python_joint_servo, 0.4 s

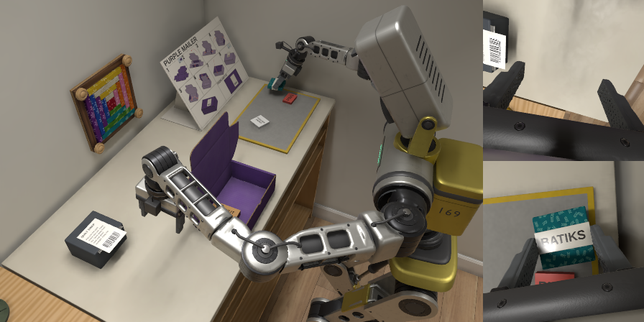R joints 75 65 -78 43 -80 59 -28, 542 -612 67, 47 1 -88, 2 -100 0, 63. L joints 91 38 -72 63 -100 99 -72, 586 292 202, 14 -1 -99, -99 9 -14, 90. Torso joints 364. Base. Camera 178 819 1010, 25 -68 -69, -94 -34 0
right.servo_j([1.301, 1.141, -1.364, 0.752, -1.392, 1.022, -0.492])
right.gripper.move(0.063)
left.servo_j([1.588, 0.661, -1.260, 1.099, -1.752, 1.729, -1.253])
left.gripper.move(0.090)
torso.move(0.364)
base.move(0.000, 0.000, 0.000)

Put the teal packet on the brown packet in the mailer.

right.servo_j([1.336, 1.320, -1.402, 1.330, -1.617, 1.011, 0.008])
right.gripper.move(0.061)
left.servo_j([1.588, 0.661, -1.260, 1.098, -1.752, 1.729, -1.253])
